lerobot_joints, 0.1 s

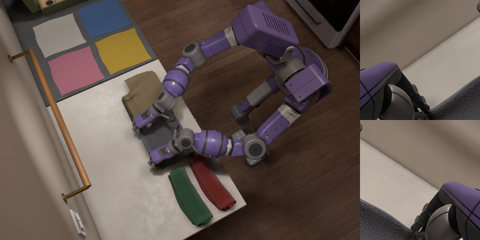R joints 89 20 -60 70 17 -57 53, 730 -88 846, 27 2 -96, 96 -4 27, 0, tips 15 36 125, 21 52 126, 4 51 127, -13 48 122. L joints 87 17 -55 67 18 -54 45, 736 73 846, 27 -4 -96, -96 4 -27, 0, tips 14 -37 124, 22 -52 126, 4 -49 125, -12 -47 122. Torso joints 375. Base. Camera 879 619 2415, -20 -39 -90, -89 46 0
{"right_j1.pos": 89.1, "right_j2.pos": 19.6, "right_j3.pos": -59.8, "right_j4.pos": 70.1, "right_j5.pos": 17.4, "right_j6.pos": -57.5, "right_j7.pos": 53.5, "right_grip.pos": 0, "right_thumb_x.pos": 14.9, "right_thumb_y.pos": 36.2, "right_thumb_z.pos": 124.8, "right_index_x.pos": 21.0, "right_index_y.pos": 52.1, "right_index_z.pos": 125.9, "right_middle_x.pos": 4.4, "right_middle_y.pos": 50.7, "right_middle_z.pos": 127.1, "right_ring_x.pos": -13.1, "right_ring_y.pos": 48.3, "right_ring_z.pos": 122.2, "left_j1.pos": 87.4, "left_j2.pos": 16.6, "left_j3.pos": -54.6, "left_j4.pos": 67.1, "left_j5.pos": 18.2, "left_j6.pos": -54.5, "left_j7.pos": 45.0, "left_grip.pos": 0, "left_thumb_x.pos": 14.5, "left_thumb_y.pos": -37.0, "left_thumb_z.pos": 123.7, "left_index_x.pos": 21.9, "left_index_y.pos": -51.8, "left_index_z.pos": 126.1, "left_middle_x.pos": 4.3, "left_middle_y.pos": -48.6, "left_middle_z.pos": 125.5, "left_ring_x.pos": -12.2, "left_ring_y.pos": -47.4, "left_ring_z.pos": 121.5, "t1.pos": 375.0, "forward.pos": 0.0, "left.pos": 0.0, "turn_left.pos": 0.0}

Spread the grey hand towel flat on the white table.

{"right_j1.pos": 89.6, "right_j2.pos": 22.1, "right_j3.pos": -61.0, "right_j4.pos": 76.5, "right_j5.pos": 17.7, "right_j6.pos": -61.4, "right_j7.pos": 55.7, "right_grip.pos": 0, "right_thumb_x.pos": 20.6, "right_thumb_y.pos": 79.5, "right_thumb_z.pos": 100.9, "right_index_x.pos": 18.7, "right_index_y.pos": 27.0, "right_index_z.pos": 112.7, "right_middle_x.pos": 5.2, "right_middle_y.pos": 34.7, "right_middle_z.pos": 117.5, "right_ring_x.pos": -12.8, "right_ring_y.pos": 48.1, "right_ring_z.pos": 121.7, "left_j1.pos": 87.0, "left_j2.pos": 19.6, "left_j3.pos": -55.1, "left_j4.pos": 74.1, "left_j5.pos": 18.4, "left_j6.pos": -58.0, "left_j7.pos": 47.0, "left_grip.pos": 0, "left_thumb_x.pos": 20.4, "left_thumb_y.pos": -76.8, "left_thumb_z.pos": 101.7, "left_index_x.pos": 18.0, "left_index_y.pos": -24.8, "left_index_z.pos": 112.1, "left_middle_x.pos": 5.6, "left_middle_y.pos": -35.1, "left_middle_z.pos": 117.5, "left_ring_x.pos": -12.2, "left_ring_y.pos": -47.2, "left_ring_z.pos": 121.5, "t1.pos": 376.0, "forward.pos": 0.0, "left.pos": 0.0, "turn_left.pos": 0.0}
